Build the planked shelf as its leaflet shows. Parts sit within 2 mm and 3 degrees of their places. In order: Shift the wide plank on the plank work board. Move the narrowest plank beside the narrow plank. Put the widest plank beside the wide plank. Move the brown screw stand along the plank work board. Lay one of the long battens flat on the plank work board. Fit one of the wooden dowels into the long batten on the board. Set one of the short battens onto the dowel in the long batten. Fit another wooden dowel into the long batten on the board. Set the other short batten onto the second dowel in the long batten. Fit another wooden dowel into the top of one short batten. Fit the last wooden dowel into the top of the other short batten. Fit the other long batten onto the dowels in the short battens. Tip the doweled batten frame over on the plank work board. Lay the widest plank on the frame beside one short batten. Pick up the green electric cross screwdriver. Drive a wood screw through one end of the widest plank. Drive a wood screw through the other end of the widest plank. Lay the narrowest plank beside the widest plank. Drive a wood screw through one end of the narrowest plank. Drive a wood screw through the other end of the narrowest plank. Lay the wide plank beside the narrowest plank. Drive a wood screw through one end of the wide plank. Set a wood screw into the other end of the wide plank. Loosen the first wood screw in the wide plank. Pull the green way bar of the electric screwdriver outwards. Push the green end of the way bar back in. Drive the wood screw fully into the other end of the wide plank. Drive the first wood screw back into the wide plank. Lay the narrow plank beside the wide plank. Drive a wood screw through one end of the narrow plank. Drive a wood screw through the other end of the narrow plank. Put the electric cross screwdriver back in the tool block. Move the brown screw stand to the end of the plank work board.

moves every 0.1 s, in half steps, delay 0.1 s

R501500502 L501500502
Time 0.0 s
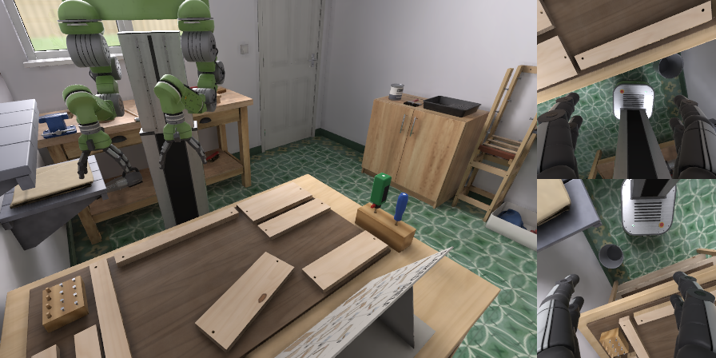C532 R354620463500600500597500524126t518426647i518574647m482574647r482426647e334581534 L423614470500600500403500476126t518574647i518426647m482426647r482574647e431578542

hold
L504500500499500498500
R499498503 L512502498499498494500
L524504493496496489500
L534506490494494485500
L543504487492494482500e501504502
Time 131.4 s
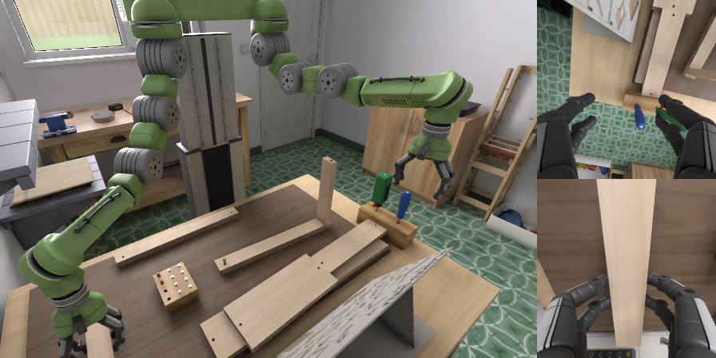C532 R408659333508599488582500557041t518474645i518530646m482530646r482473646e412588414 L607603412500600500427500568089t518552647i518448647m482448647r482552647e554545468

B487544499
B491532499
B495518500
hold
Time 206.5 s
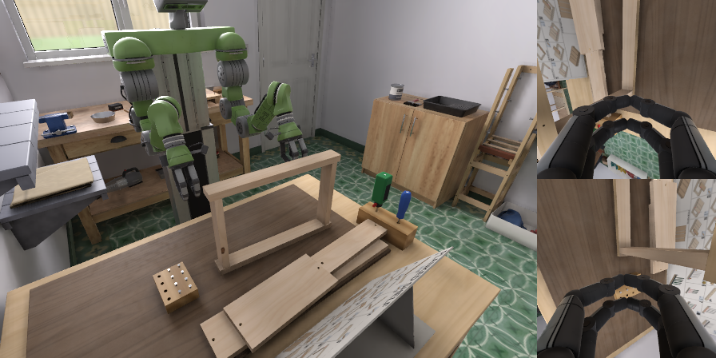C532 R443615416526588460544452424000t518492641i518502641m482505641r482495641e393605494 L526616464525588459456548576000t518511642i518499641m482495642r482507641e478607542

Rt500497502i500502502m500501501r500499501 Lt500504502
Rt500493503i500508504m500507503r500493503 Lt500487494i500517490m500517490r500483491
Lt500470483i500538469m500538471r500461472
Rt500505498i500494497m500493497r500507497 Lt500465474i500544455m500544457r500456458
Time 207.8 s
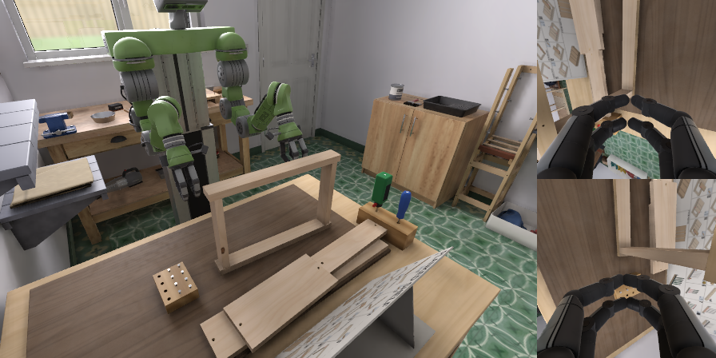C532 R443615416526588460544452424000t518491642i518502642m482506642r482494641e393605494 L526616464525588459456548576004t518514644i518494644m482492644r482511644e478608542

Rt500494502 Lt500476487i500531478m500531479r500468479
Rt500504498i500495497m500495497r500505497 Lt500464475i500544457m500545459r500454460
Rt500523488i500470479m500470480r500530480 Lt500469478i500539462m500540463r500460464
Rt500536476i500456458m500456460r500544461 Lt500476484i500533472m500533473r500466474
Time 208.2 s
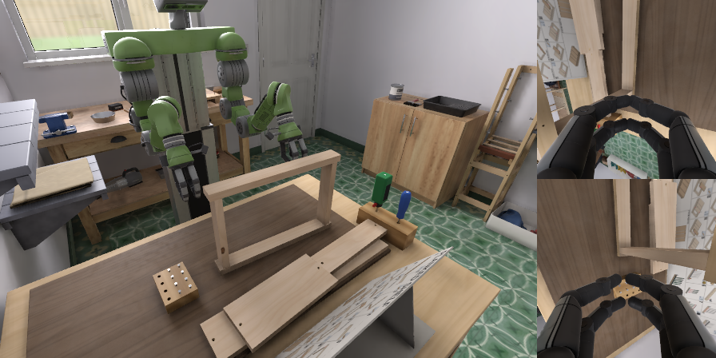C532 R443615416526588460544452424000t518489642i518503642m482507642r482494642e393605494 L526616464525588459456548576000t518508641i518499641m482497641r482506641e478608542

Rt500530479i500462463m500461464r500539465 Lt500482488i500526480m500526481r500473481
Rt500524484i500467472m500467474r500532474 Lt500488493i500519487m500518488r500481488
Rt500517489i500474481m500474482r500525482 Lt500495497i500510494m500510494r500489494
Rt500511493i500481488m500482489r500518489 Lt500501500i500501499m500501499r500498499
Rt500505497i500490494m500490495r500510495 Lt500507503i500493504m500493504r500507504
Rt500498500i500499500m500498500r500501500 Li500493504
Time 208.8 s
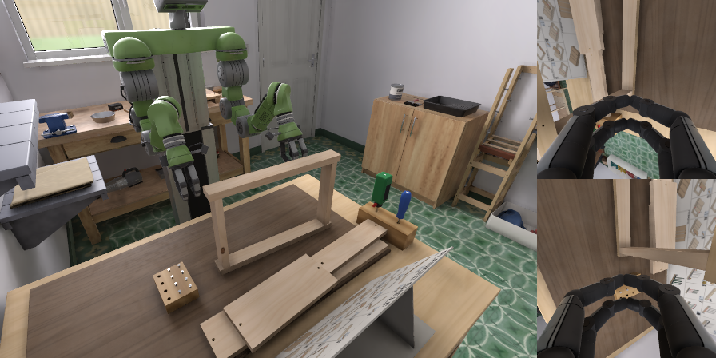C532 R443615416526588460544452424000t518492641i518502641m482505641r482495640e393605494 L526616464525588459456548576000t518510642i518498642m482496641r482507642e478608542

Rt500493503i500508504m500507504r500493504 Lt500499500i500501500m500500501r500500501
Lt500479490i500527482m500526483r500474483
Rt500503500i500497499m500497499r500502499 Lt500466478i500543461m500543462r500456463
Rt500522489i500471481m500472482r500528482 Lt500469477i500540460m500540461r500459462
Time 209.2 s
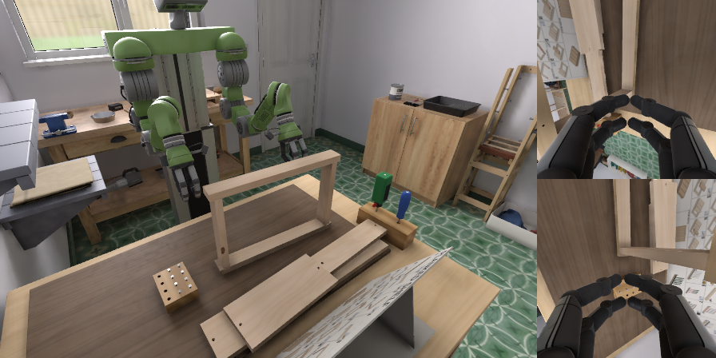C532 R443615416526588460544452424006t518486644i518507644m482510644r482490644e393605494 L526616464525588459456548576000t518510642i518499642m482496642r482507642e478608542

Rt500535476i500456460m500456461r500543462 Lt500475483i500534471m500533473r500466473
Rt500531476i500460460m500460461r500540462 Lt500482488i500527479m500526481r500473481
Rt500525482i500467471m500466472r500534473 Lt500488492i500520486m500518488r500481488
Rt500519487i500473479m500473480r500527481 Lt500494496i500511493m500510494r500489494
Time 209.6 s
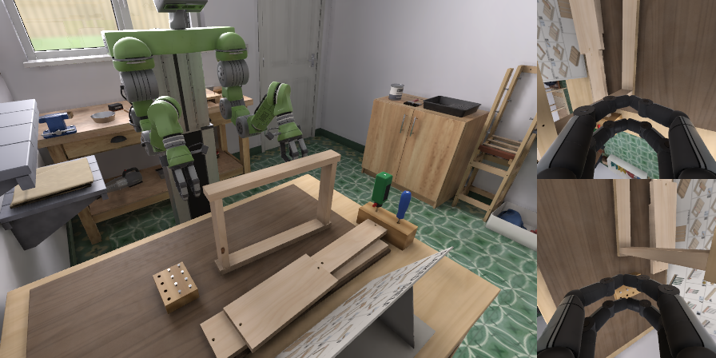C532 R443615416526588460544452424000t518492641i518501641m482505640r482496640e393605494 L526616464525588459456548576000t518509641i518499641m482497640r482506641e478608542

Rt500513492i500480487m500480488r500519488 Lt500501500i500502500m500502500r500498500
Rt500506496i500489493m500488494r500511494 Lt500506503i500492504m500493504r500507504
Rt500500499i500498499m500497499r500503499 Lt500506503
Rt500496502i500504503m500503503r500497503 Li500494503
R504504500499508494500t500493502i500510504m500508503r500492503 L505504497494492501500t500504501i500494502m500495502r500505501
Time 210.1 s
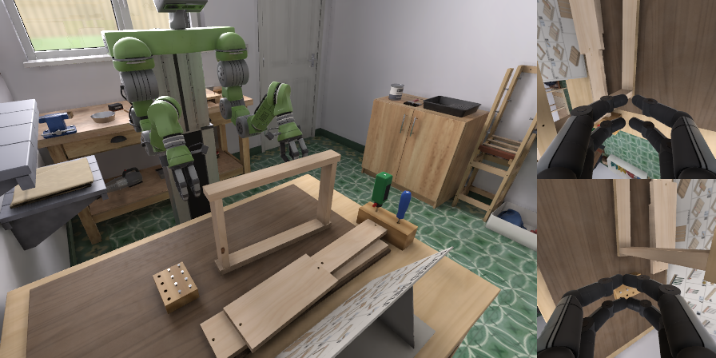C532 R443615416526588460544452424000t518489642i518502641m482506641r482494641e393605494 L526616464525588459456548576006t518515644i518493645m482491644r482512644e478608542

R511510499497518486500t500484503i500522505m500519504r500481504e500530504 L513510490486484503500t500510502i500485503m500486503r500512502e501506502
R515516498493528476500t500479503i500529504m500526504r500474504 L517518481473472506500t500516502i500477502m500479502r500519502
R519520496493538467500i500523502m500521502r500479503 L519520473464462509500t500514501i500480501m500481501r500516501
R518518495492544458500t500492501i500513500m500511500r500489501 L515518470456456511500t500507500m500489500
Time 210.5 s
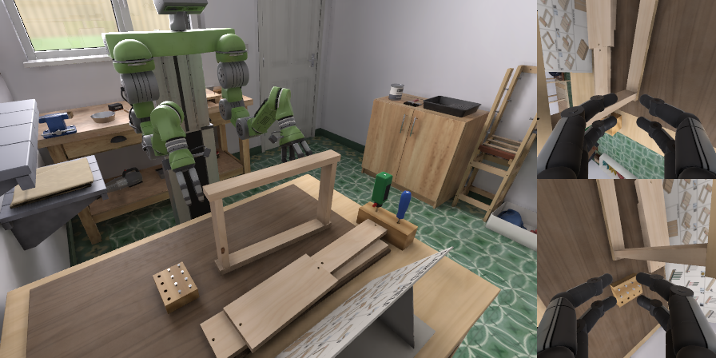C532 R446618415530583453526446420040t518470646i518526647m482527647r482473646e392610496 L529619461529583453444555562037t518528646i518475648m482475647r482526647e478610544

R516520496492546454500t500499500i500504500m500503500r500497500 L509518476453456515500i500496499m500496500r500503500
R515518498493544451500t500501500 L505516488452458516500t500499500
R515518498495542450500t500502500i500499500m500499500r500501500 L502512499451460519500m500501500r500499500
R514518497495540447500i500498499m500498500r500502500 L503512510448462523500i500501500
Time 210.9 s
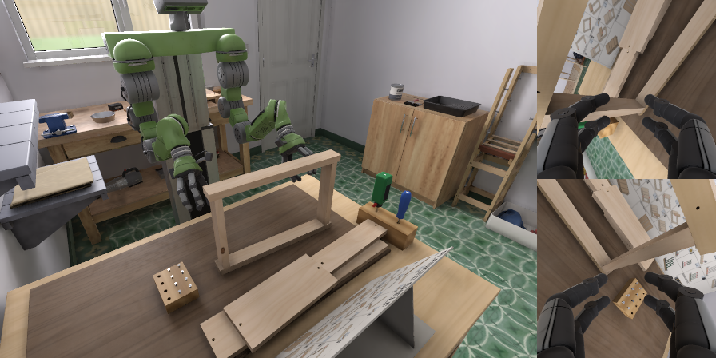C532 R450622414538570439482441421051t518467646i518533647m482533647r482467647e388618503 L531622456537569438424561523048t518532646i518468647m482468647r482532647e474618549

R514518497497538446500 L504512516447464524500t500499500r500499500
R516518496498534444500t500501501 L509514520448466525500m500501500r500499500
R516518496499532441500i500499500m500499500r500501500 L515516522447468528500
R516520496499530441500t500501500m500499500r500501500 L522520518445472529500i500501500m500501500r500499500
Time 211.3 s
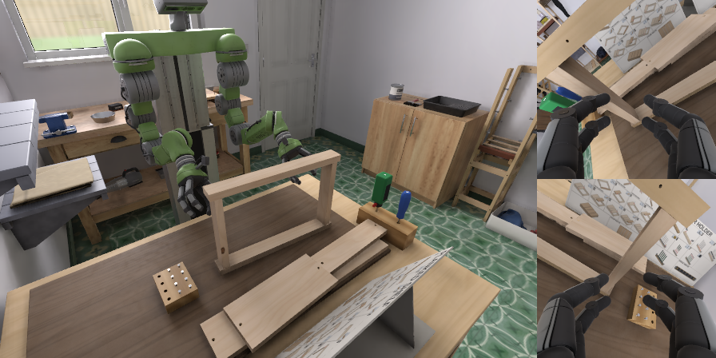C532 R453625412544553427442455432047t518468647i518531646m482532647r482468647e382623511 L533624459543552426414547482046t518531646i518469647m482469647r482531647e467625561

R516520496499526441500 L529524511447476528500r500499500
R518520495501522444500t500501500i500499500m500499500r500501500 L534524504451480528500
R518520495501518449500m500499500r500501500 L537524497455482526500
R518518495500512459500 L534520495464486523500
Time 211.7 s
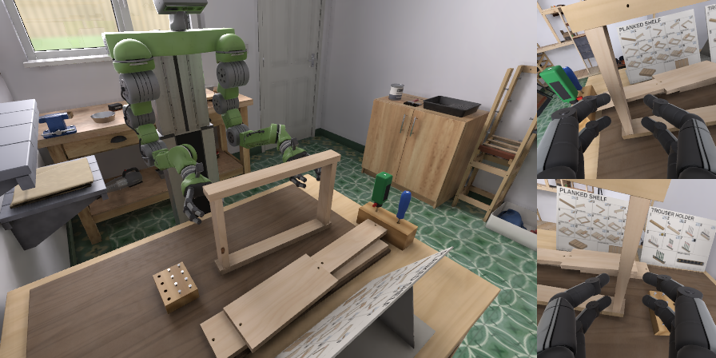C532 R457629410547535419418484445045t518470647i518531646m482531647r482469647e378628516 L540628460547533419412517456045t518531646i518470647m482470647r482530647e463629568

R514514497499508470500 L528518496476492518500
R508508498499504482500 L515508498485496511500
L504504500
hold
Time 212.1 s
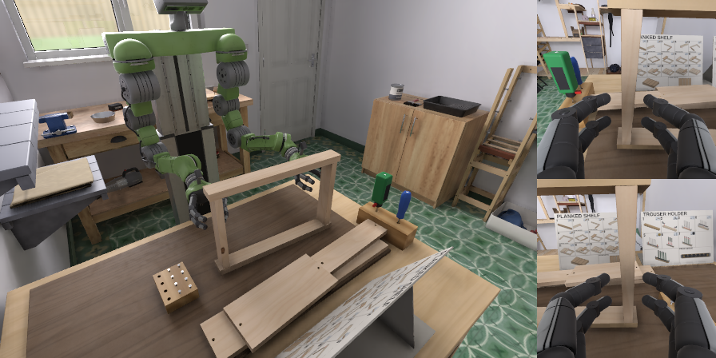C532 R460631409549526417414500449045t518470647i518530646m482530647r482470647e377631517 L545631459549526417414500449045t518531646i518470647m482470647r482530647e464631567

hold
hold
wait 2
R497500499500502500500 L499498498
hold
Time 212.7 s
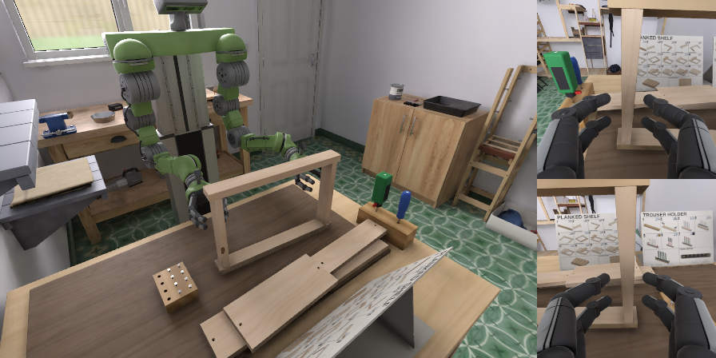C532 R459631409549526417414500449045t518470647i518530646m482530647r482470647e377631517 L545631459549526417414500449045t518531646i518470647m482470647r482530647e464631567

hold
hold
R506500490 L504504491
R512502477500498500500 L511508480
R518506467 L517512470
